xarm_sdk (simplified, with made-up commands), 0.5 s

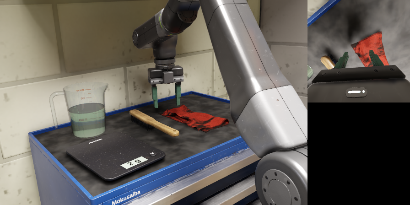R 669 -91 44, 0 0 -100, -26 -96 0, 66. Camera -206 386 343, 86 -42 -28, -45 -89 -6
arm.set_servo_cartesian([669.1, -90.5, 44.1, 180.0, -0.1, -15.3])
arm.set_gripper_position(509)

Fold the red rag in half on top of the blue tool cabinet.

arm.set_servo_cartesian([679.1, -90.5, 32.3, 180.0, 0.1, -3.9])
arm.set_gripper_position(293)
